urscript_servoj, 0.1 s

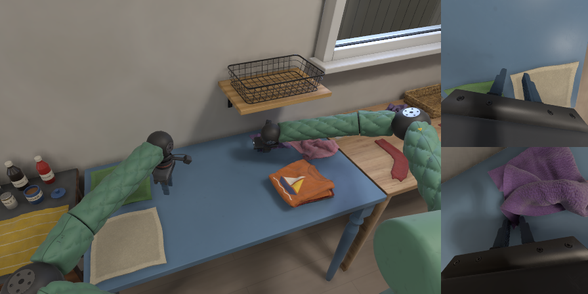R joints 98 36 -113 91 -117 62 -99, 962 -206 796, 51 -13 -85, -26 -97 0, 21. L joints 92 54 -88 103 92 -94 -70, 780 299 913, 0 0 -100, -86 50 0, 34. Torso joints 531. Base. Camera 24 387 1714, 72 -29 -64, -38 -93 -1
servoj([1.7173, 0.6278, -1.9757, 1.5827, -2.0390, 1.0860, -1.7279]) # right
rq_move(207) # right
servoj([1.6107, 0.9341, -1.5304, 1.8060, 1.6043, -1.6320, -1.2233]) # left
rq_move(176) # left
set_torso([0.531])
set_base([0.000, 0.000, 0.0000])

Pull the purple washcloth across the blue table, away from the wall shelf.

servoj([1.7147, 0.6269, -1.9755, 1.5784, -2.0391, 1.0829, -1.7298]) # right
set_base([0.000, 0.000, 0.0002])
